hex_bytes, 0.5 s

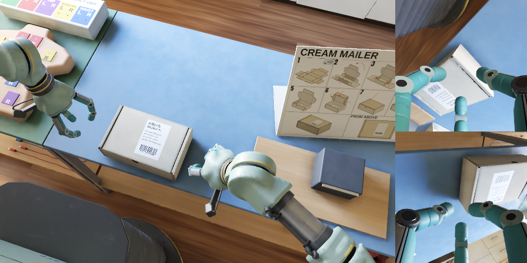R 26 743 230, -32 88 36, -59 -48 65, 24, tips 0 -20 146, 17 10 146, -17 10 146. L -313 747 354, 24 96 -15, -81 28 52, 46, tips 0 31 147, 27 -16 147, -27 -16 146. Base. Camera 921, 1 92 40, 100 -1 0

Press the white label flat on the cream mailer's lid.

7FC801803800800800D4F8008008008008008008008008008058317E682A7F37EFACC800800800800800800800800800800800800
